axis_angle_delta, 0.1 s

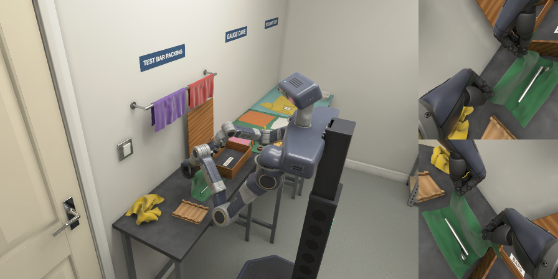R 519 -59 931, -1 -1 -100, 91 42 -1, 0, tips 16 43 126, 22 53 126, 6 50 127, -13 47 122, -28 49 110. L 526 85 927, -1 0 -100, -90 43 1, 0, tips 12 -49 123, 21 -48 125, 1 -50 126, -13 -47 121, -28 -49 109. Base. Camera -173 1129 1831, 44 -76 -48, -86 -50 1

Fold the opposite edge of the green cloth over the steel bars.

right position: -2.3 0.1 0.3; rotation: -0.30 0.94 0.15 0.2; thumb: 0.4 4.3 -2.3; index: -0.3 -2.7 -1.3; middle: -0.1 -1.4 -0.8; ring: 0.0 0.1 0.0; little: 0.0 0.1 0.0
left position: -2.1 0.2 0.3; rotation: 0.35 0.90 -0.25 0.2; thumb: 0.8 -3.2 -1.9; index: -0.3 2.1 -1.0; middle: 0.3 1.2 -0.7; ring: 0.0 0.0 0.0; little: 0.0 0.0 0.0
base: 0.0 0.0 0.0
